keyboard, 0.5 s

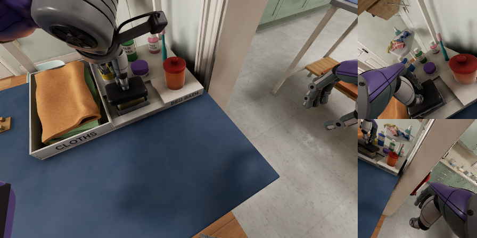R 264 234 173, 0 100 0, -22 0 98, 34, tips 15 22 124, 21 71 126, 4 71 125, -12 72 122. L -134 262 284, 1 100 0, 47 0 -88, 9, tips 15 -33 124, 24 -56 126, 7 -57 125, -10 -43 56. Base. Head 8 56. Camera 356, 0 83 56, 100 0 0

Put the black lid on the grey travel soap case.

L> f12 s1 i2 q4 x9
